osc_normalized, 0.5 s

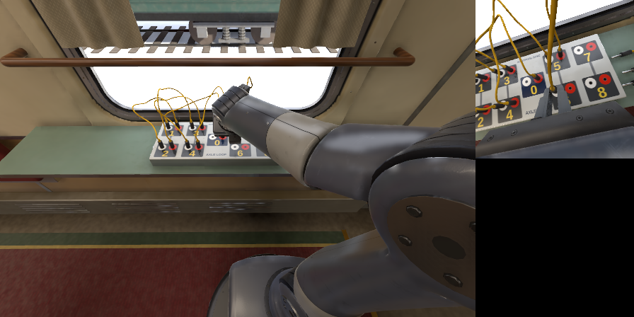R 469 161 109, 57 0 -82, 1 -100 1, 13. Base. Head 0 50. Camera 18 154 521, 65 0 -76, 0 -100 0

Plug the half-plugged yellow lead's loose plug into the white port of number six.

[0.011, 0.011, -0.006, 0.012, -0.002, -0.009, 0.99, 0.000, 0.000, 0.000, 0.000, 0.000]
